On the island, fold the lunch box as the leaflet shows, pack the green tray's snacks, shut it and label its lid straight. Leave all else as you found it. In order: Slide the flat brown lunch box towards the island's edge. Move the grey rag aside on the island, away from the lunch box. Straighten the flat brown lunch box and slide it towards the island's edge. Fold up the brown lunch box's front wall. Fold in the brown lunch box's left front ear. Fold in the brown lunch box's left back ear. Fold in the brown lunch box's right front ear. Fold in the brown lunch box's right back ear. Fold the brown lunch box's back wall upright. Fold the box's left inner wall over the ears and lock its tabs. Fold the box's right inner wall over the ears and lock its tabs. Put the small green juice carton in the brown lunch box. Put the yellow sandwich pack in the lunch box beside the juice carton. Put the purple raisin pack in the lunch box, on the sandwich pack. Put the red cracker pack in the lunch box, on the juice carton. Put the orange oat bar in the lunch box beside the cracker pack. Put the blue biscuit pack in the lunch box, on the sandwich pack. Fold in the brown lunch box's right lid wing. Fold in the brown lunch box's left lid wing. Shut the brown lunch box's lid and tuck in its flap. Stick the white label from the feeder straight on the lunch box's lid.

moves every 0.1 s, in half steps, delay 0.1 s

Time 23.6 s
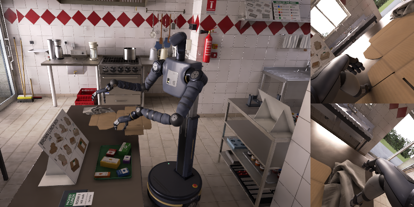C523 R377691717479598499402479496094t515492624i521601625m504601625r488602622l473597606e481668753 L438711626469595499595531503040t515479624i521425625m504424625r488424622l473422609e542667581

L500508503500500500500
Lt503505501
hold
hold
R486530500500500486500 L500500500t502505500
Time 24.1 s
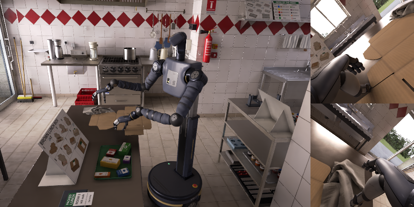C523 R377691717479598500402479496094t515492624i521601625m504601625r488602622l473597606e481668754 L438711626469595499595531503040t517480624i521425625m504424625r488424622l473422609e542667581

R471560501500502473500
R467568501501502470500 L497502500t500504500
R476560500501502477500 Lt498500500
R488548501501502487500 Lt497499500
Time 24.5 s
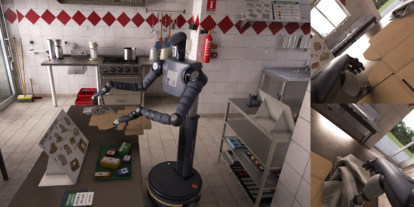C523 R372703718497600500400497497094t515492624i521601625m504601625r488602622l473597606e472665748 L437711627469595499595531503045t518485624i521425625m504424625r488424622l473422609e542667581

R497540500499500496500t500501500i500499500r500499500 Lt497498500
R500530500t500506501i500497501m500498500r500494500l500499501
R502524499t500501500i500499500m500499500r500498500l499502499 Lt498499500
Rt500504501i500498500m500498500r500495500l500499501
